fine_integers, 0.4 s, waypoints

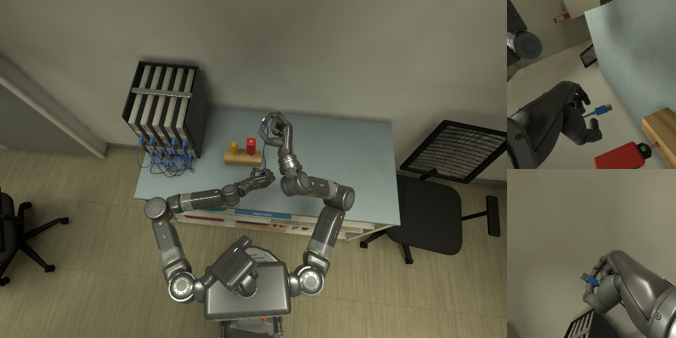R 529 -81 619, 64 77 5, 71 -61 36, 3, tips 19 33 107, 18 58 108, 6 45 63, -10 43 56, -22 42 51. L 530 -106 181, 89 -29 -34, 31 95 0, 18, tips 17 -24 106, 17 -70 108, 6 -43 74, -10 -40 66, -22 -39 59. Base. Camera 90 -21 1354, 35 -3 -93, -6 -100 1
52931,-8111,61915,-15763,-11274,-19791,322,1863,3304,10659,1832,5779,10815,649,4473,6272,-1034,4315,5555,-2216,4232,5089,53001,-10579,18083,3043,19013,-2126,1810,1695,-2360,10650,1682,-7016,10777,611,-4324,7412,-1033,-3967,6595,-2167,-3929,5937,0,0,0

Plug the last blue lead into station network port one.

52962,-8120,61902,-15764,-11274,-19787,6,1874,3646,10520,2022,5124,10429,651,4475,6264,-1019,4318,5598,-2179,4232,5100,54060,-10836,18231,2964,18572,-2189,1837,1651,-2293,10657,1644,-7005,10776,667,-4357,7400,-1042,-3973,6614,-2143,-3932,5913,-9,11,1
